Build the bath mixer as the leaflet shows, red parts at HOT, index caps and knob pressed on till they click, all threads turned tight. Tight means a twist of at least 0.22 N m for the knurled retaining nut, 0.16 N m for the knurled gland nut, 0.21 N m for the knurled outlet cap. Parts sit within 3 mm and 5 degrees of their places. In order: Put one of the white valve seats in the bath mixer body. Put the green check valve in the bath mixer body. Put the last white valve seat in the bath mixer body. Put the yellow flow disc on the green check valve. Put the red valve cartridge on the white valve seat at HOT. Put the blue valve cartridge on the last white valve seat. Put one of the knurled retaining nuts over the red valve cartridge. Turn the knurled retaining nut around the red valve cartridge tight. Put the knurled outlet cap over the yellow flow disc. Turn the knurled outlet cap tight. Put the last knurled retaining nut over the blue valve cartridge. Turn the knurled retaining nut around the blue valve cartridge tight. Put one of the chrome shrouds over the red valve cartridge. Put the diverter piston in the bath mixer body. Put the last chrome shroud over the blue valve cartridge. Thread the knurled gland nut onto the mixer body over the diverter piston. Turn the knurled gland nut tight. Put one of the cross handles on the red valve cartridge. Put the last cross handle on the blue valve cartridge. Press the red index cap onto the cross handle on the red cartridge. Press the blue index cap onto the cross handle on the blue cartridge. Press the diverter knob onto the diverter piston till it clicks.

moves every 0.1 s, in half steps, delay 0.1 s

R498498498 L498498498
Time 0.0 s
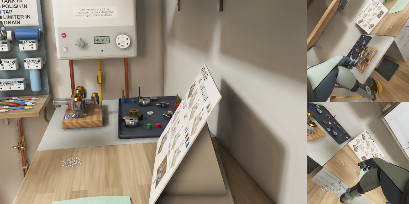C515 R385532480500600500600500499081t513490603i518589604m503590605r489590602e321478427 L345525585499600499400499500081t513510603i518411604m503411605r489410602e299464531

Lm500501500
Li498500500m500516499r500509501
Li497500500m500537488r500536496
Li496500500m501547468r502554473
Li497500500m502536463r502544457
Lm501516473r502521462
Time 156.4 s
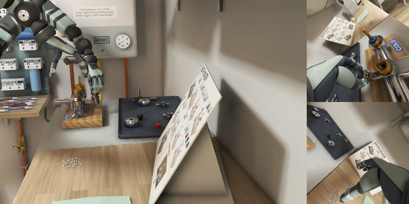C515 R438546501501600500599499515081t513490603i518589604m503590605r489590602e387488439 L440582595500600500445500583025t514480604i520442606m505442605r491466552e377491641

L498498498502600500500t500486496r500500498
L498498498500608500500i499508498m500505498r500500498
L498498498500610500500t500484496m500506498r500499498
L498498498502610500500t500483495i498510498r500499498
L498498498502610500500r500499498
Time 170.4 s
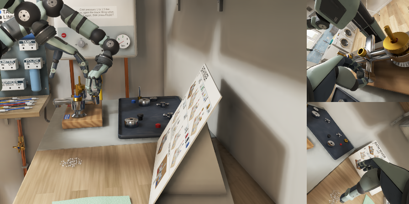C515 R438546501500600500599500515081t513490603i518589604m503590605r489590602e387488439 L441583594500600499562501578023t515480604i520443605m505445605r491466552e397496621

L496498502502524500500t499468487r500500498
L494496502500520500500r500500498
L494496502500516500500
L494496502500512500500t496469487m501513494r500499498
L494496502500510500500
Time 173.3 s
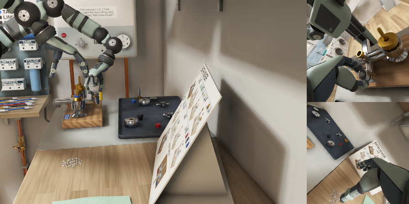C515 R438546501500600500599500515081t513490603i518589604m503590605r489590602e387488439 L441579595500600499575500566034t513484605i520438606m505437605r491466555e400496615

L552472540500440500500t500508500i500492500m500492500
L570496554498424500500
L580518558498416500500
L582530558500412500500
L582532558500410498500
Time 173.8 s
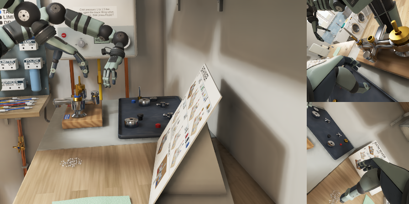C515 R438546501500600500599499515081t513490603i518589604m503590605r489590602e387488439 L458578607500600499522501598049t513492605i520430606m505430605r491466555e398503628

L580530556500410498500
L580530556500412498500
L582532556500412498500
L582532556500412498500
L578530554502416498500
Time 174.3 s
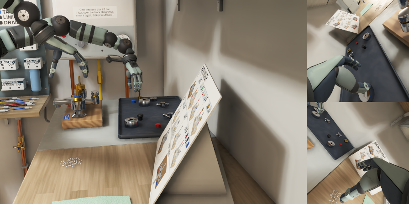C515 R438546501501600500599499515081t513490603i518589604m503590605r489590602e387488439 L481587623499600499441500581050t513492605i520430606m505429605r491466555e400516634

L572528548502422498500
L556520534500440498500
L536514520500460498500
L516506508502480498500
hold
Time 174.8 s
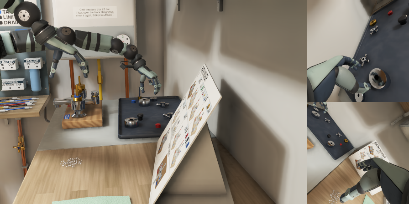C515 R438546501500600500599500515081t513490603i518589604m503590605r489590602e387488439 L496593634500600499407500537050t513492605i520430606m505429605r491466555e406528627

hold
L496498498
hold
hold
hold
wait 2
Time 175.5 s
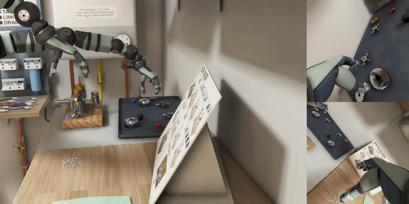C515 R438546501500600500599499515081t513490603i518589604m503590605r489590602e387488439 L497593634500600500407500536050t513492605i520430606m505429605r491466555e406529626

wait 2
B500501496
B502502485
L494498498 B504505470
B505507456
B507509444
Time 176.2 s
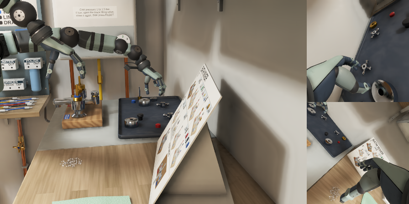C515 R436546496501600500600499509081t513490603i518589604m503590605r489590602e383488437 L503593625500600500409500542050t513492605i520430606m505429605r491466555e411528624

B508510436
B508511431
B508511431
B508511435
B507510443
